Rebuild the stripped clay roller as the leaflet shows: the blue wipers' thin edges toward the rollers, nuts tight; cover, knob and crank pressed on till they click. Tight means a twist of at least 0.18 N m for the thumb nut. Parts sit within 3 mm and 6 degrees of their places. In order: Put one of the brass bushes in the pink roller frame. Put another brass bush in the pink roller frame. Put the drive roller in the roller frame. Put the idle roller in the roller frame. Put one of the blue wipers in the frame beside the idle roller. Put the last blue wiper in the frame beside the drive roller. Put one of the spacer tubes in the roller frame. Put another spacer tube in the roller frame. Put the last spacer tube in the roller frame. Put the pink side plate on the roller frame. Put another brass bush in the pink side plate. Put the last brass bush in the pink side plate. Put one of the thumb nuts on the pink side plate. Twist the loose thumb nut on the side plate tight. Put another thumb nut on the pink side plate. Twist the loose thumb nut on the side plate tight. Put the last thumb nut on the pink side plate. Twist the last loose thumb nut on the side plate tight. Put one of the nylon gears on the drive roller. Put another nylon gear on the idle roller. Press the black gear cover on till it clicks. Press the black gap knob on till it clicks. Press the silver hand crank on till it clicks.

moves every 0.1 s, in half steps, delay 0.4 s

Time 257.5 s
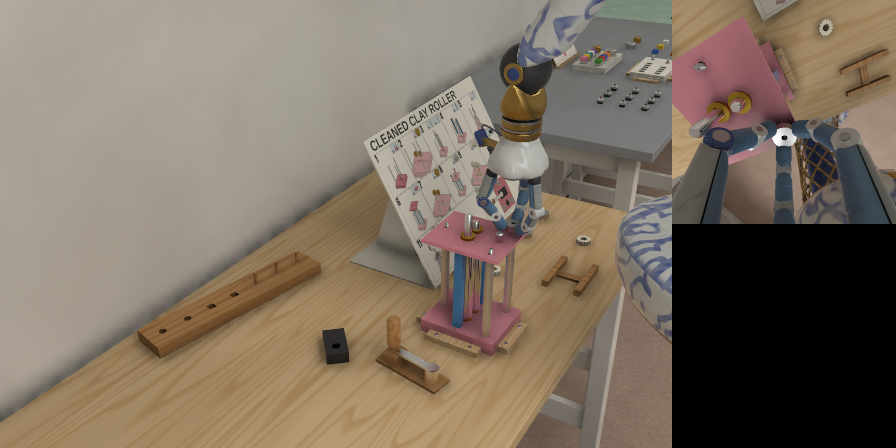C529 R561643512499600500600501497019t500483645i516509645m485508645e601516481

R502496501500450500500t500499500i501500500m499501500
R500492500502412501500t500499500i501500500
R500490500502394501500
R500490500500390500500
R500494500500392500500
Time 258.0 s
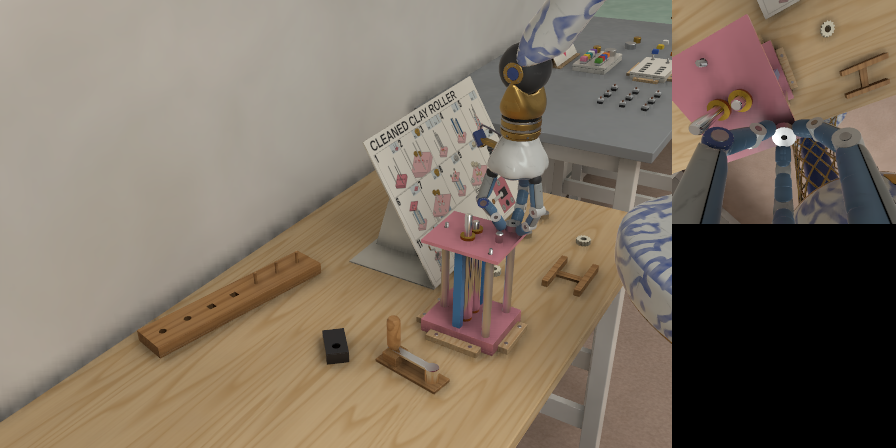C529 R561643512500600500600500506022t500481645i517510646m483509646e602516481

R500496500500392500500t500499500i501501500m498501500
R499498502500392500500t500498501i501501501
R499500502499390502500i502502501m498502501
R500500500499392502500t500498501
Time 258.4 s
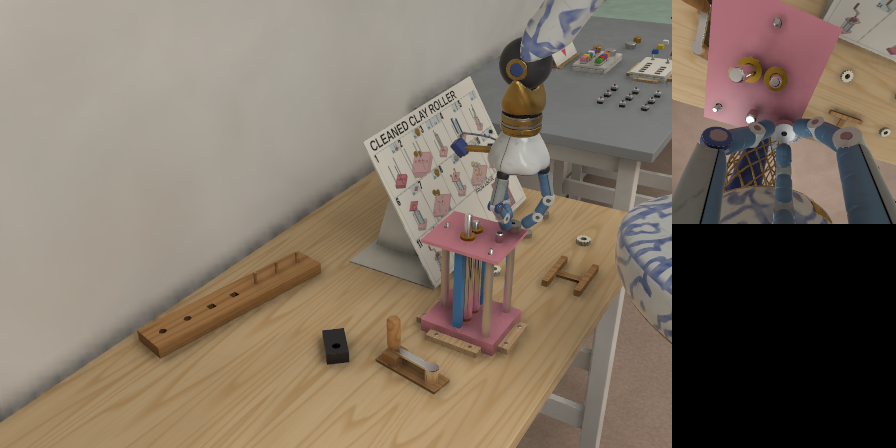C529 R561641512500600500566500575024t500480645i518510646m483509646e605515485

R502498501502392501500
R500500500502392501500
R500500500500392500500
R500500500500390500500
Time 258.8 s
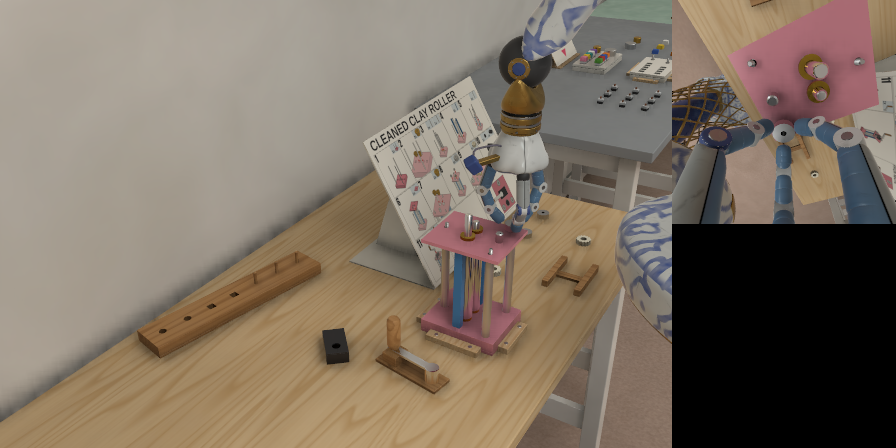C529 R561641512500600500489500599028t500479646i519511646m481511646e607514490

R500500500500390500500
R500500500500392500500e504502512
R499500502500392500500
R500498500500390500500
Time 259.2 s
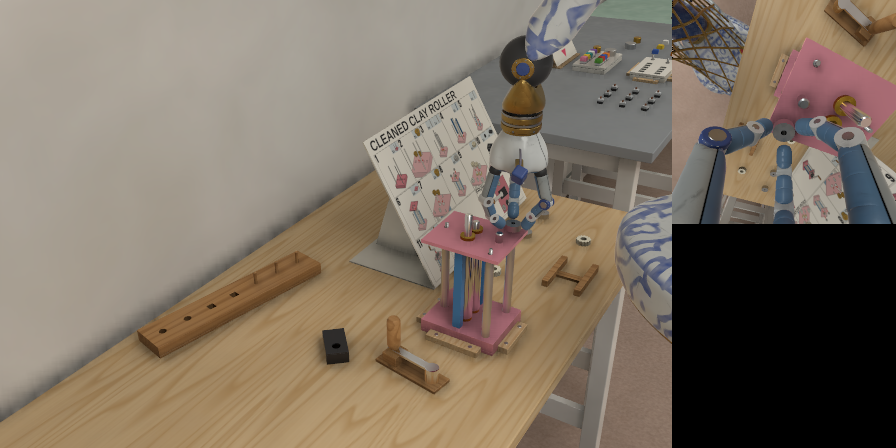C529 R561641512500600500419500559029t500478647i520511647m481511647e609514494

R502500501500392500500
R502504501502392501500
R500508500502392501500
R500510500500392500500
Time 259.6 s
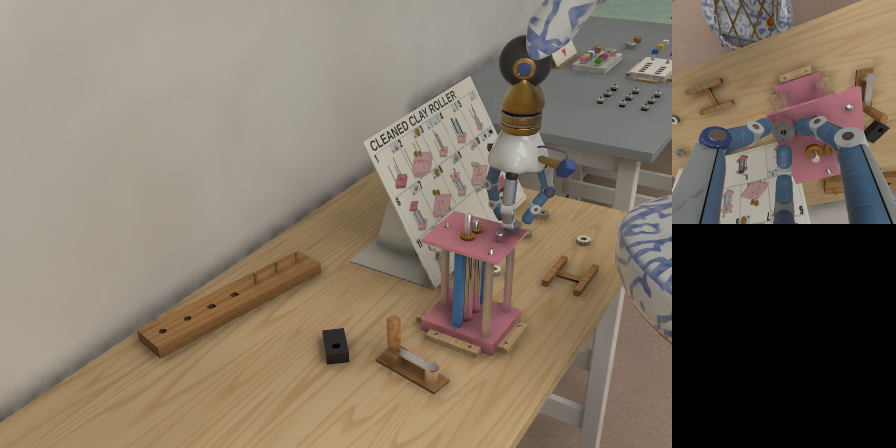C529 R561641512500600500402500480029t500478647i520511647m481512647e610514497

R500510500500398500500t500503500i498499500m503498500
R500506500500434500500t500505500i496498500m504497500
R500500500500476500500
R500500500500496500500t500503499i495497498m505497498
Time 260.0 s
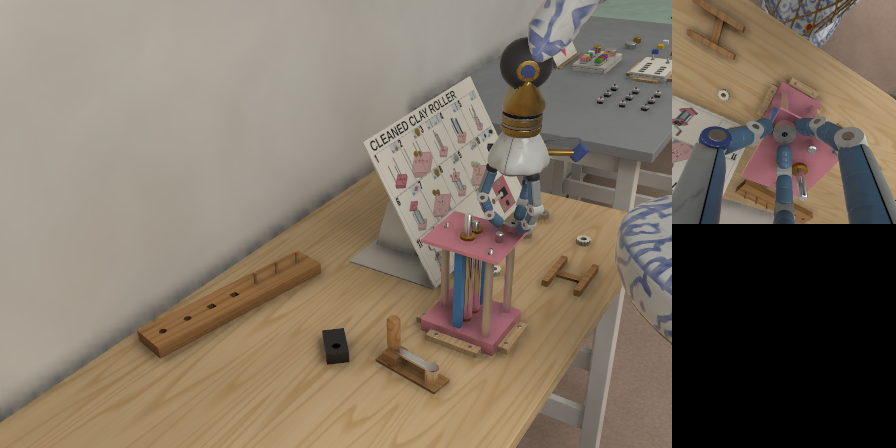C529 R561642512500600500448500414029t500478647i520511647m481512647e611515502

Rt500507496i490494494m511494494
Rt500509495i487492493m514493492
Rt500508496i489494494m512494493
R502498501500508500500t500510496i486493493m514492493
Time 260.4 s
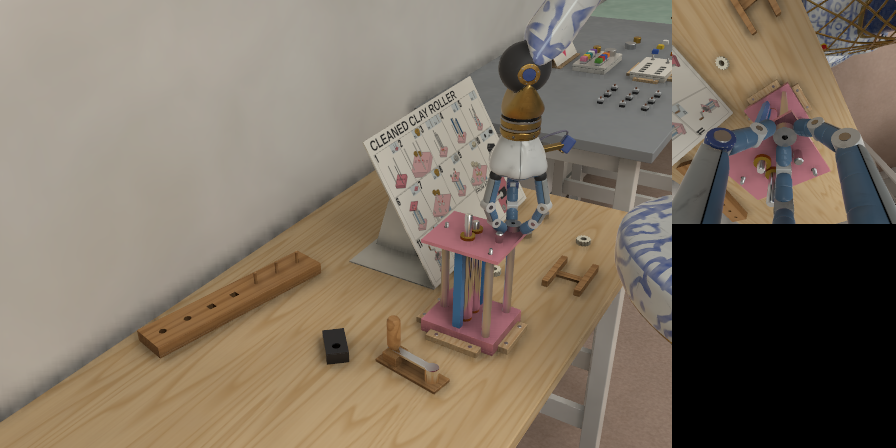C529 R561643512500600500486500401023t500481647i518510647m483510647e611516506

R502498501500546500500t500510495i485492492m515492492
R500498500500588500500i484492491m516491491
R500498500500606500500t500511494i483490490m518490490
R500498500500610500500i482491490
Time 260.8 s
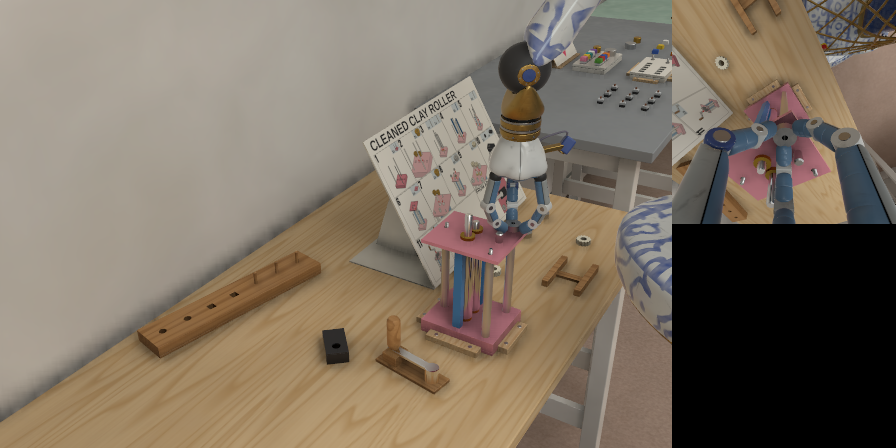C529 R561643512500600500485500401020t500483646i517509646m484509646e611516506

R500498500500610500500t500512494
R500498500498610499500
R500498500498610499500
R498500499500610500500
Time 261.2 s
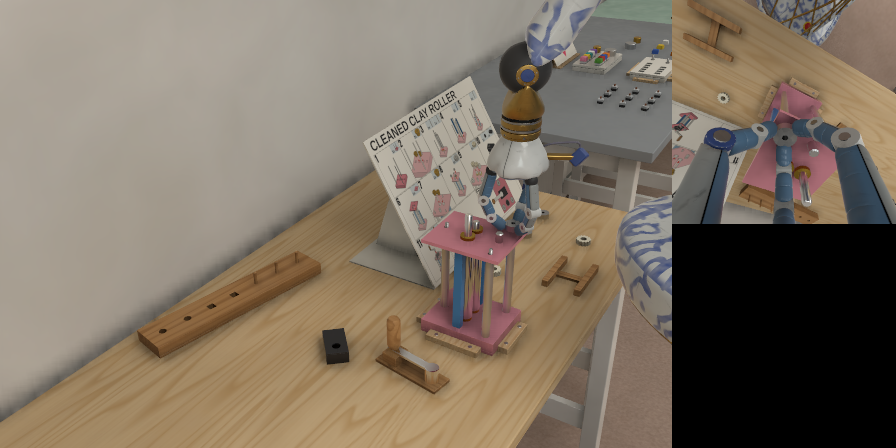C529 R561643512500600500428500430020t500483645i517509646m485509646e610515503

R498500499500608500500
R500498500500608500500
R500498500500610500500
R498500499500610500500
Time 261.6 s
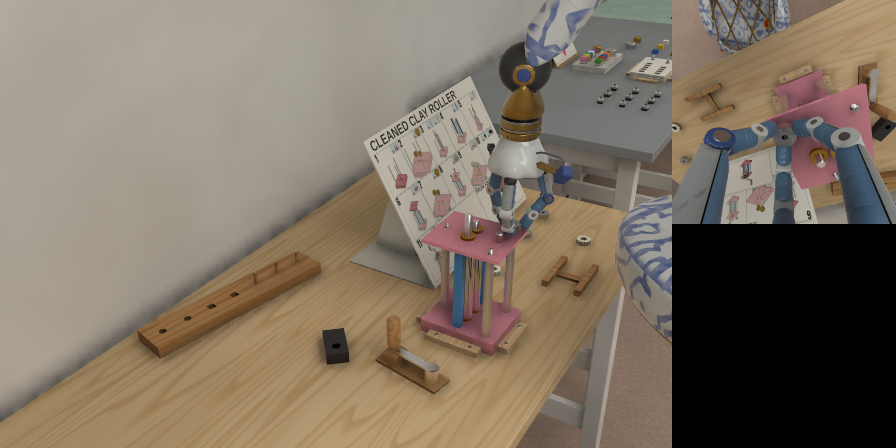C529 R561643512500600500400500507020t500483645i517509646m485508646e608515498

R500500500498610499500
R500500500498610499500
R500500500500608500500e488502471
R500500500500610500500
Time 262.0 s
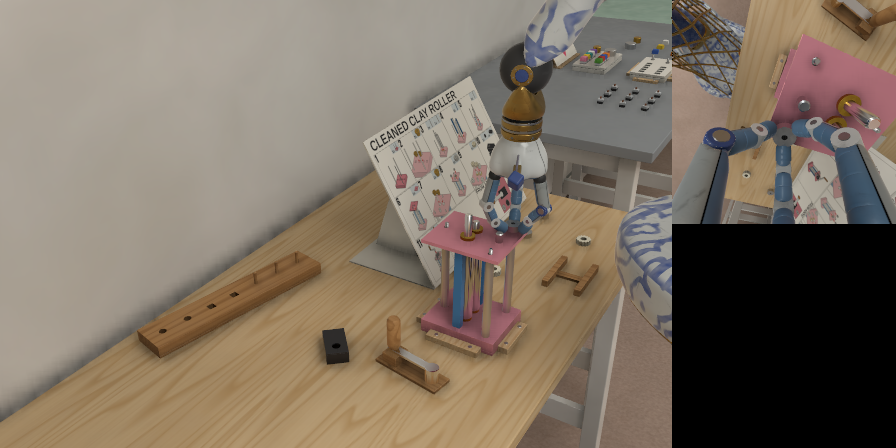C529 R561643512500600500438500578020t500483645i516509646m485508646e607515493

R500500500500610500500
R499500502499610497500
R500500500499608497500
R500500500500610500500
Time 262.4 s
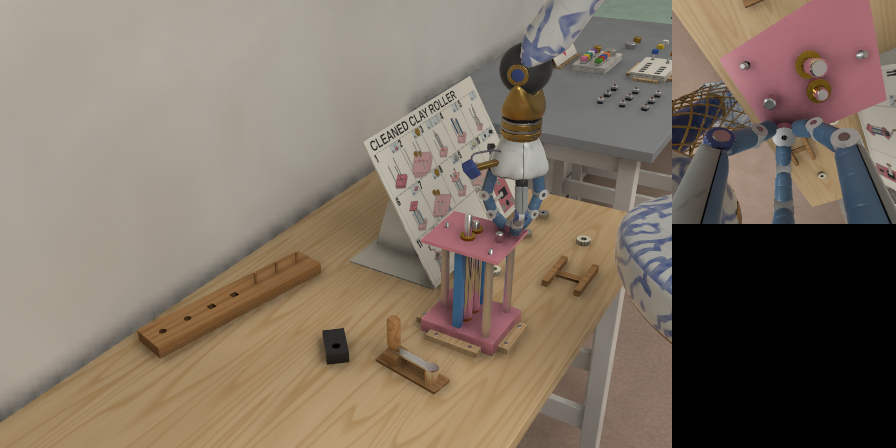C529 R561643512500600500516500599020t500483645i516509646m485508646e604515488

R500500500500610500500
R500500500501602498500
R500500500501564498500
R502500501500522500500
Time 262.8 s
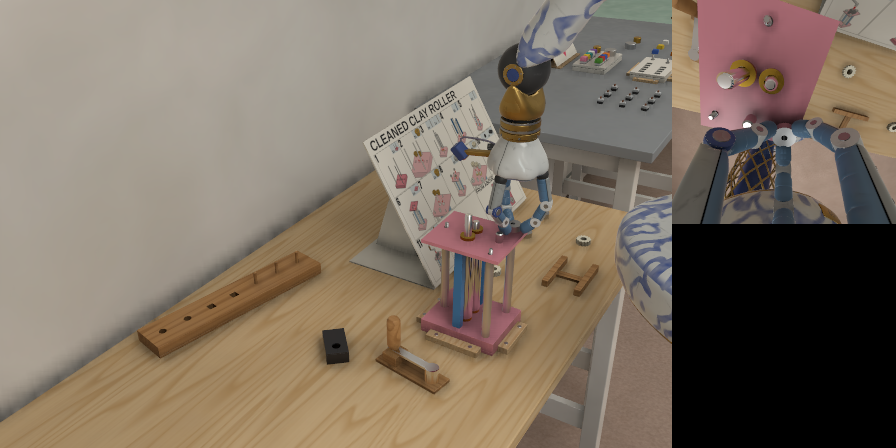C529 R561643512500600500584500555020t500483645i516509645m484508646e602516483

hold
hold
R502500501500498500500t500506497i491496496m509495496
R502500501500488500500t500499500i500499500m501500500
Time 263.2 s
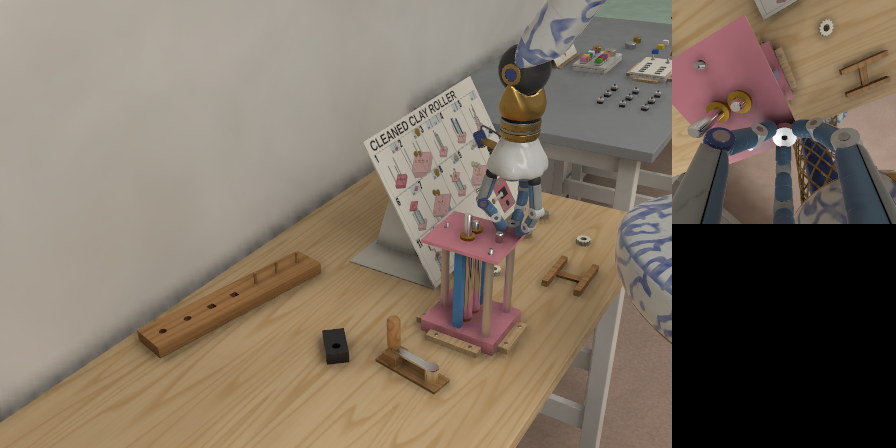C529 R561643512500600500600500497020t500483645i516509645m485508646e600517479

R502496501500450500500i501500500m499501500
R500492500500412500500t500499500i502501500m499501500
R500488500502394501500t500499500m499501500
R500488500502392501500
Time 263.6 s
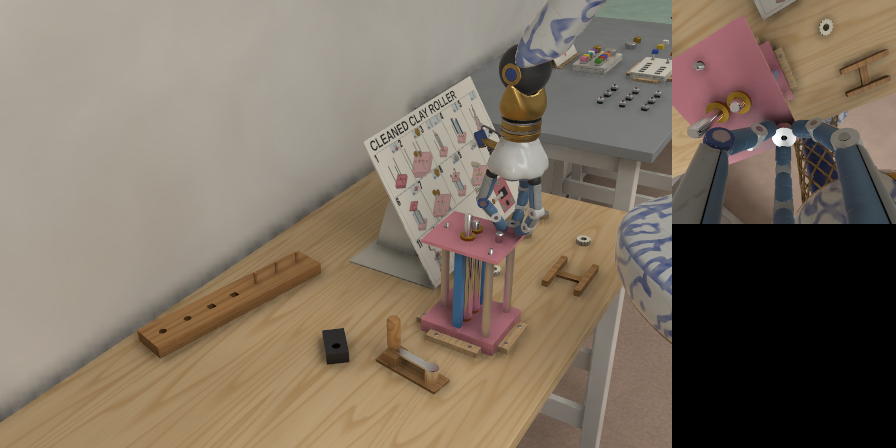C529 R561643512500600500600500499020t500482646i516509645m484508646e600517479

R500494500499392502500
R499498502500392500500i501501500m499502500
R499498502500390500500t500499500i501501501
R500498500500392500500m498502500
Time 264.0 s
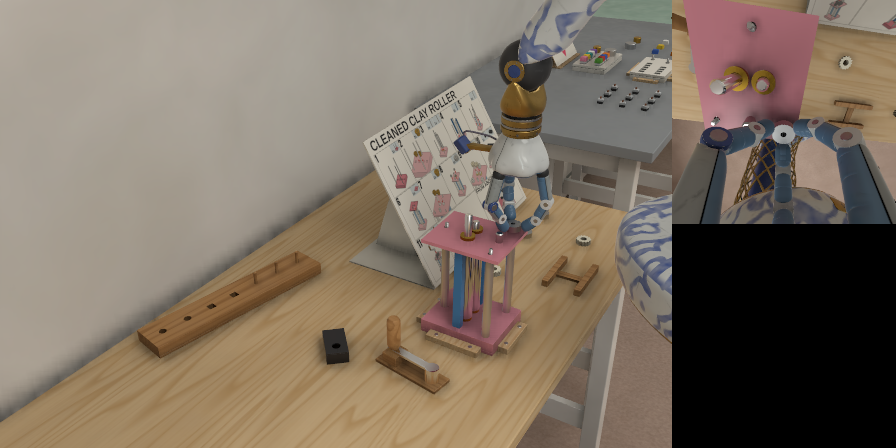C529 R561641512500600501580500560025t500480646i518510646m482509647e603515482

R500500500499392502500t500498501i501501501m499501500
R500500500499390502500
R500500500500392500500
R500500500500392500500
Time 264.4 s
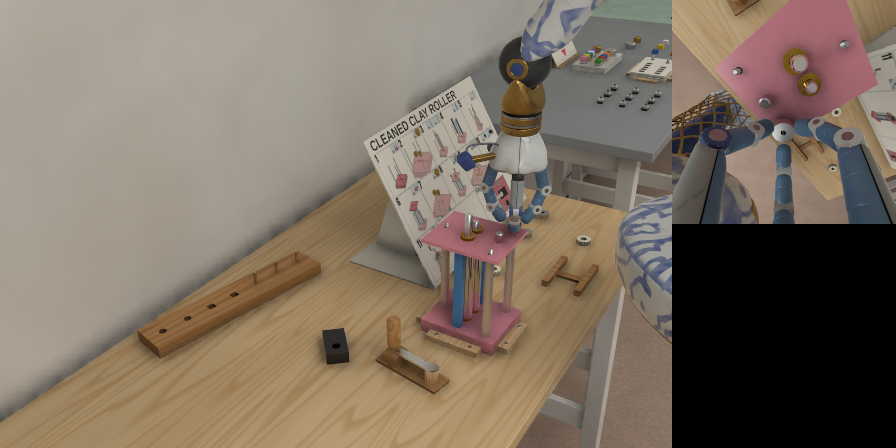C529 R561641512500600500510500600027t500479646i519511646m481511647e606514487

R500500500500392500500
R500498500502392501500
R500498500502390501500
R500500500500390500500
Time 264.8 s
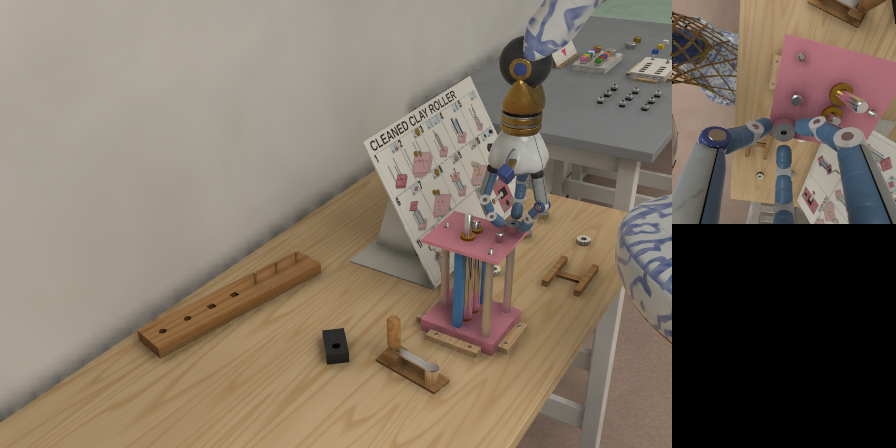C529 R561641512500600500433500574029t500477647i519511647m481511647e607514491

R500500500500392500500
R501500503500392500500
R502504501500392500500
R500508500500392500500e498506518
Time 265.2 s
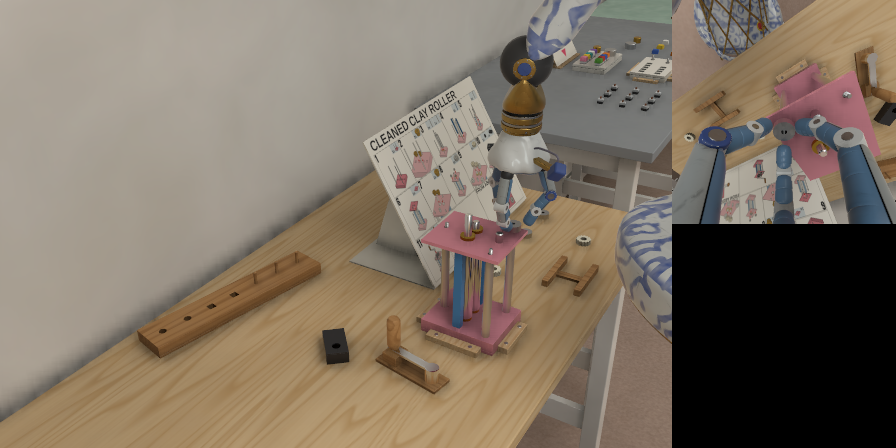C529 R561641512500600500400500501029t500477647i519511647m481511647e609514495

R500510500500392500500
R500510500500398500500t500504500i498498500m502499500
R500506500500436500500t500503499i498498499m502499499
R500500500502476501500t500507497i491495496m509495496
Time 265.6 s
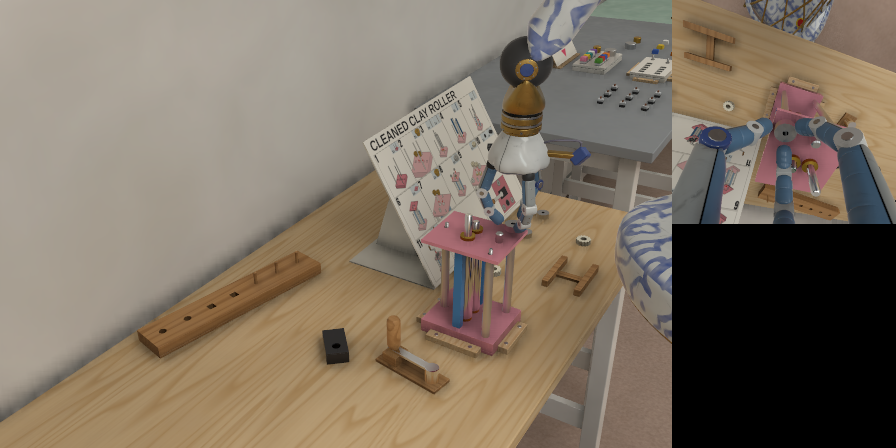C529 R561642512500600500432500427029t500477647i519511647m481511647e611514500

R500500500502494501500t500503500i499500500m503498500
Rt500505499i493496498m506497498
Rt500509496i488493494m511494494
Rt500512494i483490490m516491491
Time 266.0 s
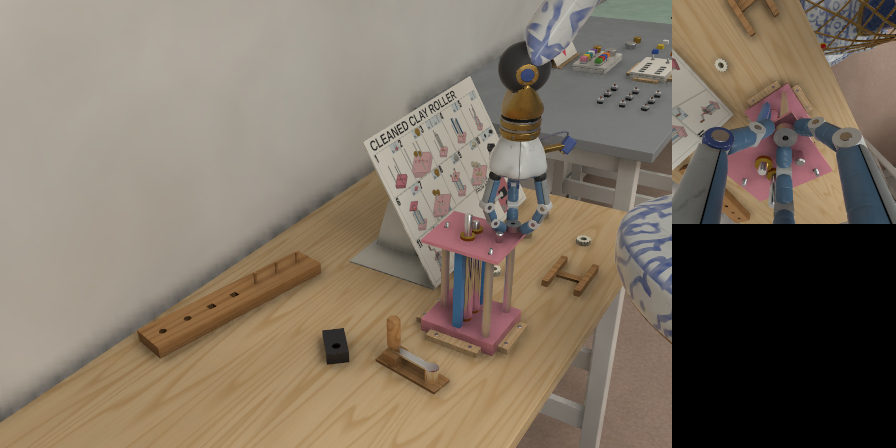C529 R561643512500600500485500401025t500480646i518510646m482510646e610516504

R500500500500508500500t500510495i485491491m514492492
R500500500500548500500t500510495i484491491m515492492
R500500500500588500500t500511495i483491491m516492491
R500498500498606499500t500512494i482491490m516490491
R500498500498610499500i481491490
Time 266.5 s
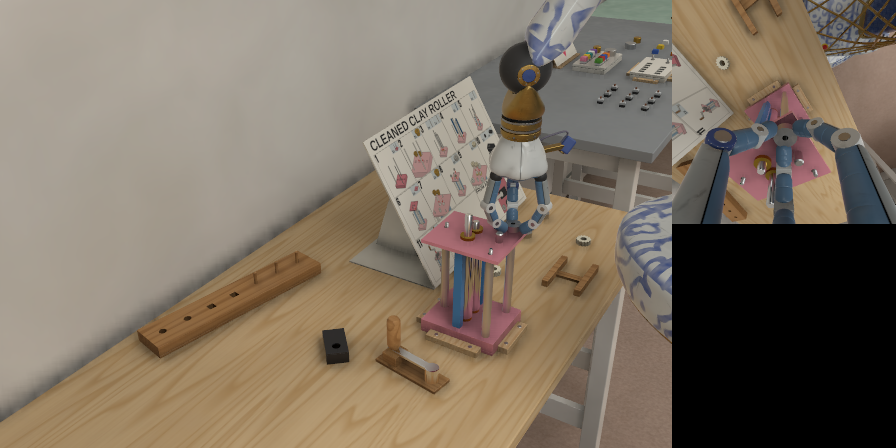C529 R561643512500600500486500401020t500483645i517509646m484509646e610516504

R500500500500610500500i481492490
R500500500500610500500
R500500500500610500500
R498500499500610500500
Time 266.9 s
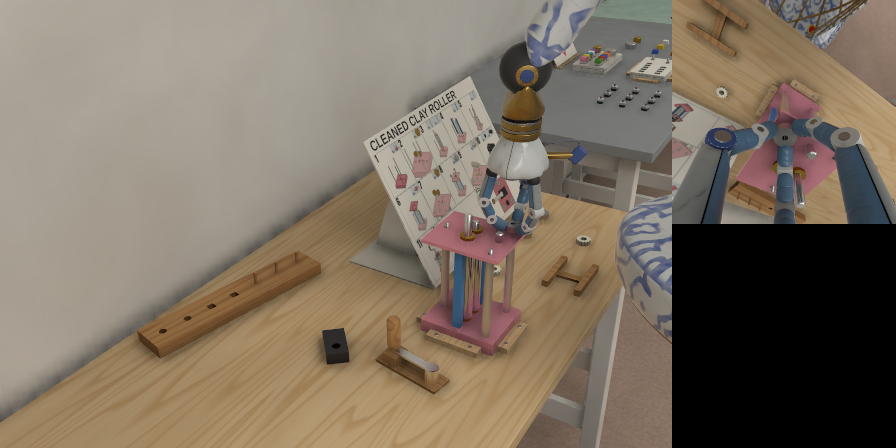C529 R561643512500600500436500423020t500483645i517508646m485510645e609515501

R498500499500610500500
R499500502500608500500
R499500502500608500500
R499500502500610500500i480494490m514490492
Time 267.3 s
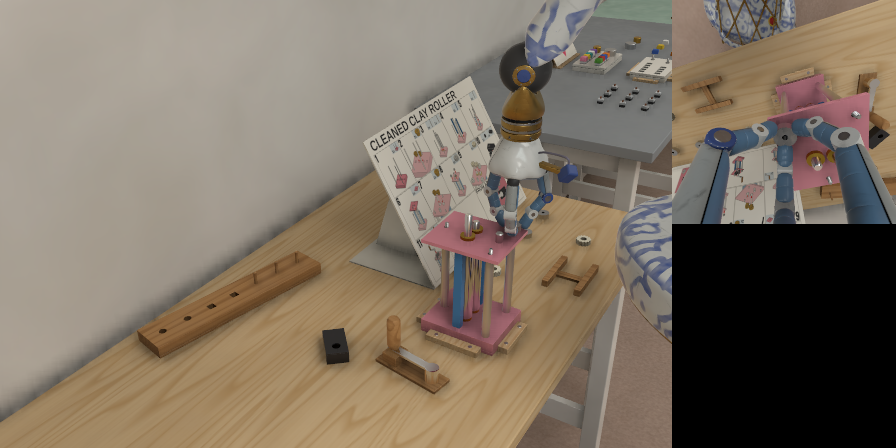C529 R561643512500600500400500496019t500483645i517508646m486510645e607515497

R499500502500610500500
R500500500500610500500e489502473
R499500502498610499500
R499502502498610499500
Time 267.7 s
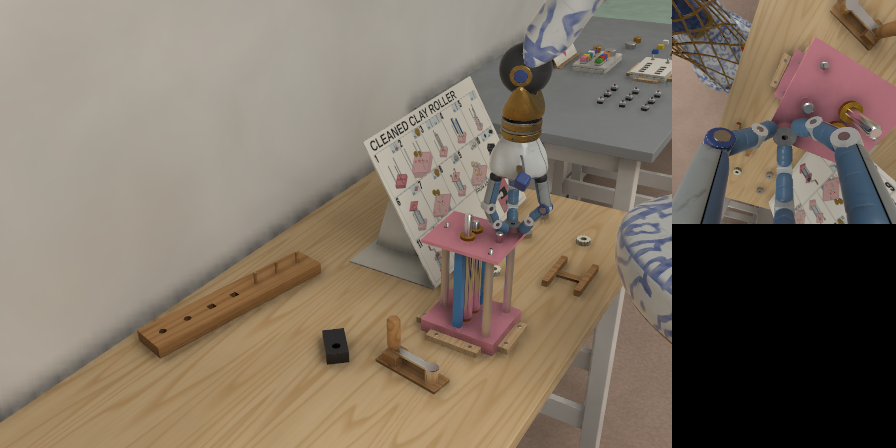C529 R561643512500600500430500571019t500483646i517508646m485509645e606515492

R502502501500610500500
R502500501500608500500
R502502501501610498500
R502502501501610498500
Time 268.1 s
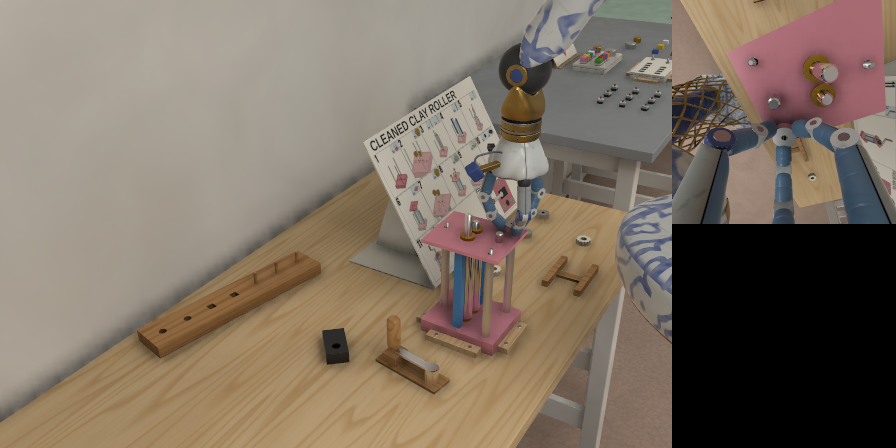C529 R561643512500600500506500600020t500483646i516509646m484508645e603515487

R502502501501610498500
R502502501498600499500i483492491m516491491e486510470
R503502499498562499500
R501502498501522498500
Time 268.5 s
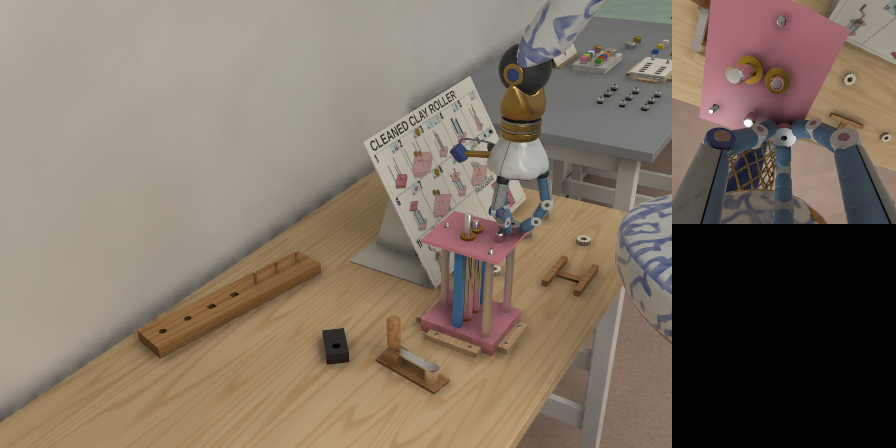C529 R561643512500600500578500563019t500483646i515509646m484508645e601516482

hold
hold
R502502501t500510495i486495493m512493493
R502500501500488500500t500503498i495498498m504498498
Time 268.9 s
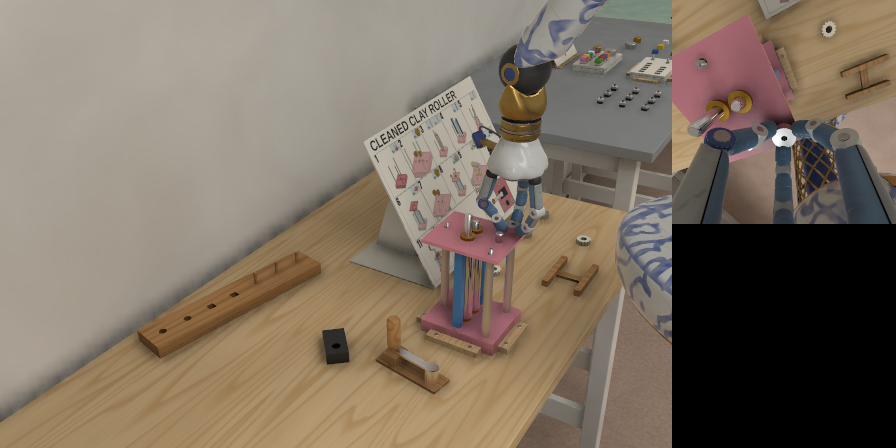C529 R561643512500600500600500499019t500483646i516509646m484508645e599518477

R502496501500450500500t500499500i501500500m500501500
R502492501500410500500t500499500i501500500m499501500
R502490501499392502500t500499500i502501500
R500488500499390502500m500501500
